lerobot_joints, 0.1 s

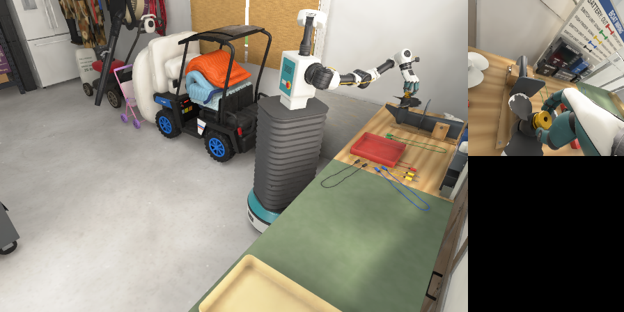R joints 77 -11 35 -43 -111 87, 650 -223 1047, 0 0 -100, -2 -100 0, 33, tips 15 24 124, 23 72 125, 6 72 125, -10 40 65, -21 39 59. Torso joints 310. Base. Camera -982 -1558 1784, 29 78 -55, 94 -34 0
{"j1.pos": 77.1, "j2.pos": -11.1, "j3.pos": 35.2, "j4.pos": -43.1, "j5.pos": -111.3, "j6.pos": 86.6, "grip.pos": 35, "thumb_x.pos": 14.9, "thumb_y.pos": 23.6, "thumb_z.pos": 123.7, "index_x.pos": 23.1, "index_y.pos": 71.6, "index_z.pos": 124.9, "middle_x.pos": 6.3, "middle_y.pos": 72.1, "middle_z.pos": 124.9, "ring_x.pos": -9.8, "ring_y.pos": 40.2, "ring_z.pos": 65.4, "little_x.pos": -21.3, "little_y.pos": 39.2, "little_z.pos": 59.0, "t1.pos": 310.2, "forward.pos": 0.0, "left.pos": 0.0, "turn_left.pos": 0.0}

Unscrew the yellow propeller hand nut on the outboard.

{"j1.pos": 78.5, "j2.pos": -10.9, "j3.pos": 32.4, "j4.pos": -42.3, "j5.pos": -112.1, "j6.pos": 90.2, "grip.pos": 32, "thumb_x.pos": 14.9, "thumb_y.pos": 20.6, "thumb_z.pos": 124.7, "index_x.pos": 24.1, "index_y.pos": 72.6, "index_z.pos": 125.9, "middle_x.pos": 6.3, "middle_y.pos": 73.2, "middle_z.pos": 125.9, "ring_x.pos": -9.8, "ring_y.pos": 40.2, "ring_z.pos": 66.4, "little_x.pos": -21.3, "little_y.pos": 39.2, "little_z.pos": 60.0, "t1.pos": 310.1, "forward.pos": 0.1, "left.pos": 0.0, "turn_left.pos": 0.0}
